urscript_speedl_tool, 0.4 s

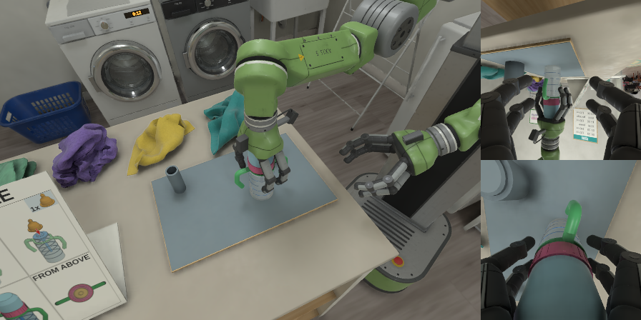R 10 469 350, -2 100 -2, 58 0 -82, 69, tips 19 -42 146, 18 43 146, -18 42 147, -18 -42 146. L 219 466 337, -88 48 -6, 7 0 -100, 76, tips 19 46 147, 18 -46 147, -18 -46 147, -18 46 147. Base. Camera 563, -6 77 64, 100 7 0

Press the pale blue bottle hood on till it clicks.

speedl(in_tool([0.002, 0.001, -0.012, 0.00, 0.00, 0.00]), a=5) # right
rq_move(146) # right
set_thumb([0.000, 0.009, -0.002]) # right
set_index([0.000, -0.026, -0.003]) # right
set_middle([0.000, -0.016, -0.002]) # right
set_ring([0.000, 0.016, -0.002]) # right
speedl(in_tool([0.000, 0.000, 0.000, 0.00, 0.00, 0.00]), a=5) # left
rq_move(101) # left
set_thumb([0.000, 0.000, 0.000]) # left
set_index([0.000, 0.000, 0.000]) # left
set_middle([0.000, 0.000, 0.000]) # left
set_ring([0.000, 0.000, 0.000]) # left
set_base([0.000, 0.000, 0.000])
